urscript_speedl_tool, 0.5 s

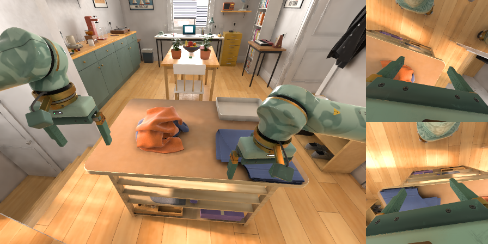R 190 359 225, 0 100 0, -100 0 -4, 110. L -262 280 272, 0 100 0, -100 0 -5, 110. Base. Head -3 38. Camera 525, 0 62 78, 100 0 0

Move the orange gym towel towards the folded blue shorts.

speedl(in_tool([0.000, 0.000, 0.000, 0.00, 0.00, 0.00]), a=5) # right
rq_move(0) # right
speedl(in_tool([0.000, 0.000, 0.000, 0.00, 0.00, 0.00]), a=5) # left
rq_move(0) # left
set_base([0.119, 0.005, -0.087])
set_head([0.00, 0.00])
